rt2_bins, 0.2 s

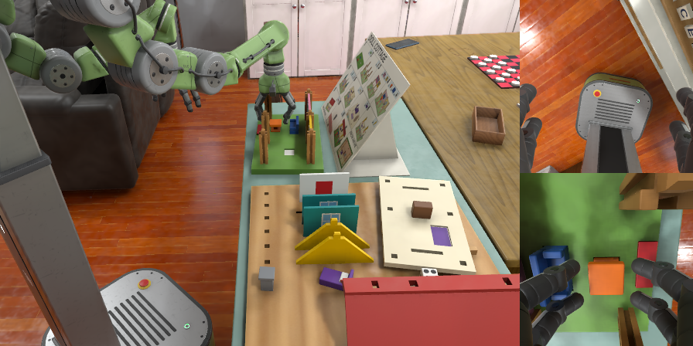R 608 -97 61, 0 0 -100, -67 75 -1, 48, tips 19 -32 146, 18 32 146, -18 32 146, -18 -31 146. L 400 125 128, 0 0 -100, 17 -98 0, 126, tips 18 74 147, 18 -74 147, -18 -74 147, -18 74 147. Base. Camera -248 -927 679, 56 60 -57, 71 -70 -4

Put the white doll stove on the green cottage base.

0 128 128 129 128 128 128 161 128 128 128 128 127 128 128 127 128 128 129 128 128 128 128 128 128 128 0 128 128 128 128 128 128 128 128 128 128 128 128 128 128 128
